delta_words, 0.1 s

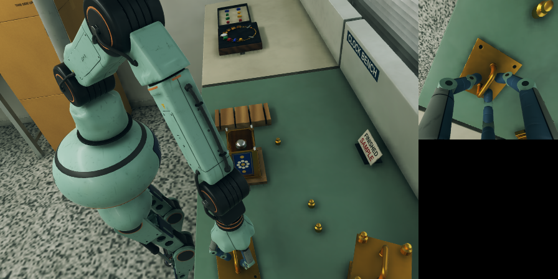R -55 722 376, -1 100 0, 100 1 9, 28, tips 0 -22 146, 19 11 146, -19 11 147. Base. Camera 755, -11 66 74, 99 17 0

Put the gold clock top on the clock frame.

R down 2 tipaway 0 open 1t500500500i500500500m500500500 B500500500
